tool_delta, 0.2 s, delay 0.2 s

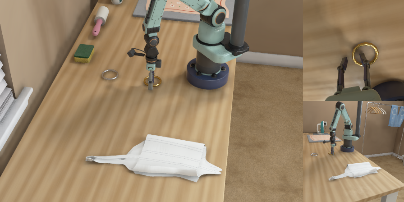R 6 1196 1591, 0 100 0, 13 0 99, 36. Camera 1216, 0 63 78, 100 -1 0

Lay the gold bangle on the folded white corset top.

R500500501500500500464
